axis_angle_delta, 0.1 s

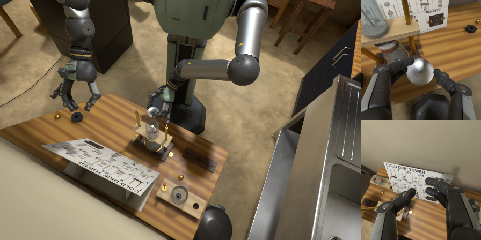R 592 -299 441, 67 0 -74, 1 -100 1, 19, tips 0 -20 144, 23 18 146, 0 18 146, -23 102 129. L 400 -106 136, 57 -45 -69, -66 -75 -4, 52, tips 0 34 144, 23 -23 145, 0 -35 147, -23 -86 142. Base. Camera 900 13 1039, -46 2 -89, -13 99 9

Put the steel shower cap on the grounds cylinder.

right position: -0.1 0.0 0.0; gripper: 2.0; thumb: 0.0 0.0 0.0; index: 0.0 0.0 0.0; middle: 0.0 0.0 0.0; ring: 0.0 0.0 0.0
left position: 1.1 1.0 5.2; rotation: -0.05 0.14 -0.99 3.5; gripper: 3.7; thumb: 0.0 -1.0 -0.2; index: 0.0 0.0 0.0; middle: 0.0 1.2 -0.2; ring: 0.0 -0.1 -0.1
base: 0.0 0.0 0.0
